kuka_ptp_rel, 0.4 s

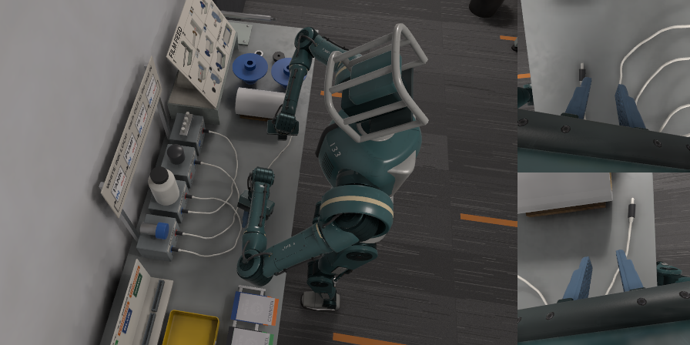R joints 62 51 -104 129 45 -99 -12, 296 -262 98, 11 -42 -90, -99 -14 -5, 35. L joints 55 25 -91 111 46 -113 -22, 341 138 99, 12 45 -88, 95 -30 -2, 35. Torso joints 502. Base. Camera 212 713 1532, 8 -48 -87, -99 -16 0

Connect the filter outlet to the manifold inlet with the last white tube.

R: PTP_REL {A1 -5.11, A2 8.08, A3 -1.80, A4 -2.85, A5 -0.89, A6 5.70, A7 5.07}
L: PTP_REL {A1 2.48, A2 -1.11, A3 -9.37, A4 -2.52, A5 6.12, A6 6.78, A7 16.55}
